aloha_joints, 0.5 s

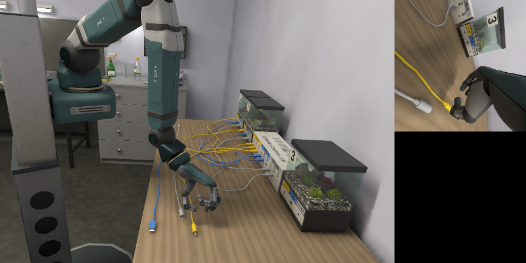R joints 65 53 128 -48 -40, 255 -437 40, -23 -42 -88, 83 -55 5, 10, tips 17 30 107, 17 65 108, 7 43 74. Torso joints 718. Base. Camera -91 -897 491, 53 77 -35, 84 -54 8
[1.129, 0.916, 2.226, -0.836, -0.705, 0.10, 0.017, 0.030, 0.107, 0.017, 0.065, 0.108, 0.007, 0.043, 0.074, 0.718, 0.000, 0.000, 0.000]

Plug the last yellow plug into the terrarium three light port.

[1.160, 0.954, 2.230, -0.895, -0.849, 0.10, 0.017, 0.030, 0.107, 0.017, 0.065, 0.108, 0.007, 0.044, 0.075, 0.718, 0.000, 0.000, 0.000]
